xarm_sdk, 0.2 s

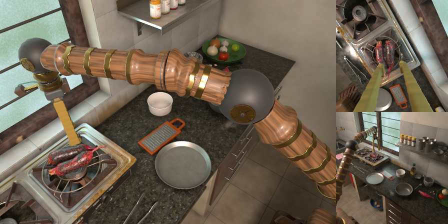R 1034 403 254, -1 -1 -100, 92 -40 0, 61. Camera 394 653 947, 44 -56 -71, -79 -62 0
arm.set_servo_cartesian([1033.9, 402.8, 253.8, -179.7, 0.5, 66.4])
arm.set_gripper_position(372)

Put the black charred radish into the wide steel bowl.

arm.set_servo_cartesian([1052.2, 429.9, 243.4, -180.0, 0.1, 66.4])
